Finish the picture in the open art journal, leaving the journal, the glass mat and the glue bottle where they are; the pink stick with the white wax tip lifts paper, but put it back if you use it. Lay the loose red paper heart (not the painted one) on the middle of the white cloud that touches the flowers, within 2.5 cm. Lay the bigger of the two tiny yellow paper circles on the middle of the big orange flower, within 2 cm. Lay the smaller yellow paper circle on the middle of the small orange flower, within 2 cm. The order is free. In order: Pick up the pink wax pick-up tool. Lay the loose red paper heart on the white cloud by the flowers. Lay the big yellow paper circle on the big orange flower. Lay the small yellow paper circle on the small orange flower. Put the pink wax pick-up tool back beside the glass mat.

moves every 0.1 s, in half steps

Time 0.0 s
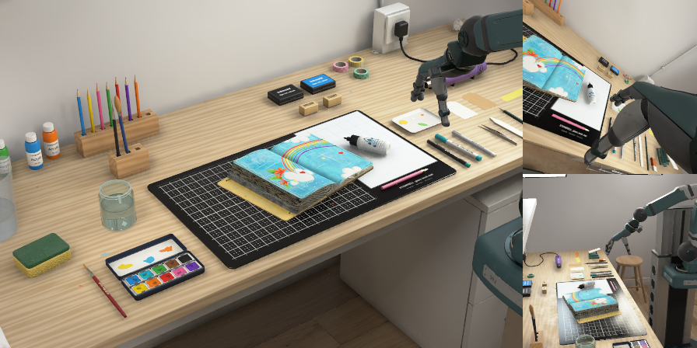C533 R589722645499600500464500593096t515488623i521606624m504606625e632637543

hold
Rm500498500
Ri498500500m500481499
Ri496500500m500456485
Ri495500500m501444462
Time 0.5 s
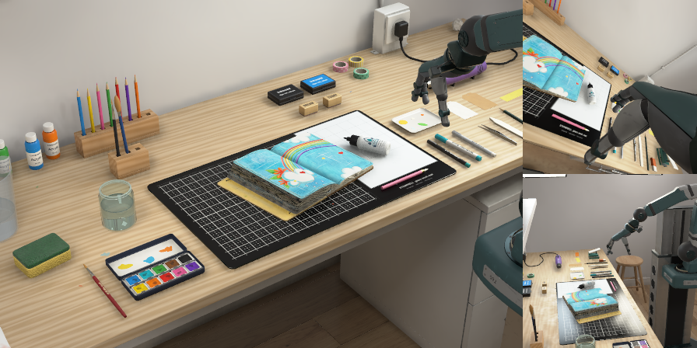C533 R589722645499600500464500593086t515488623i518605624m504574618e632637543

Rm502458456
Ri498500500m502481468
hold
Rm501498493
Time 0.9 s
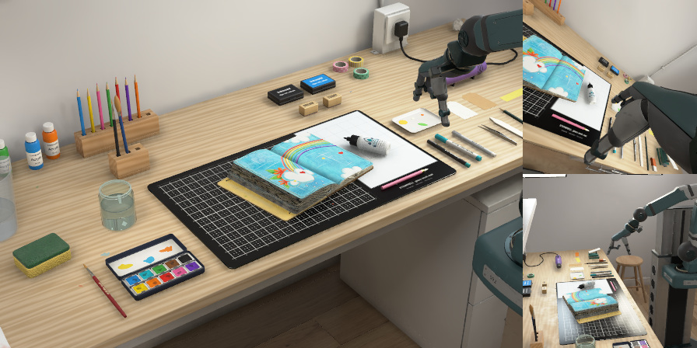C533 R589722645499600500464500593071t515488623i516605624m506544579e632637543

Rt500501500i499499500m500500495
R496506500504500501500t500511501i499489501
R492518501508498503500t500514501
R486534500517496506500t500514499i500485496
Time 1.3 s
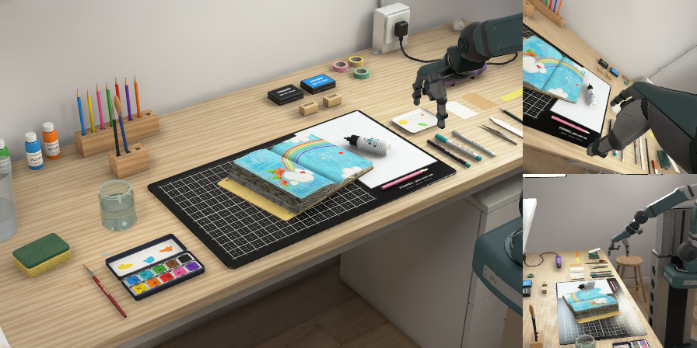C533 R588723645498600503464497593058t515497624i515596625m506544574e633637543

R478552499523494509500t500511493i500487489
R470566500528492511500t500513486i501486483
R474556501521492507500t500511485i501489487
R486528502t501511488i501490493
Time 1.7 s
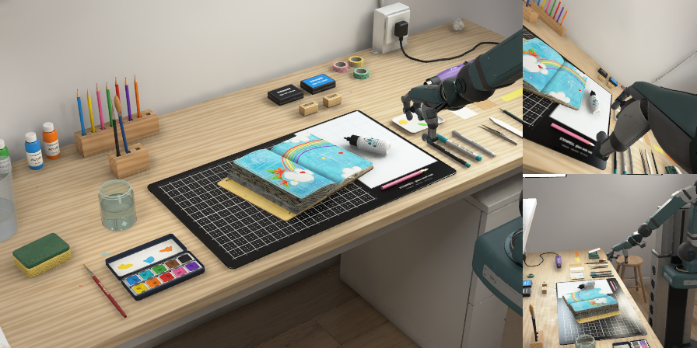C533 R582735646491598519459479589030t516515610i516577609m506544574e631636548

R496506500502500502500t501512494i501490498
Rt501508498i501495500
Rt501504500i501495500
hold
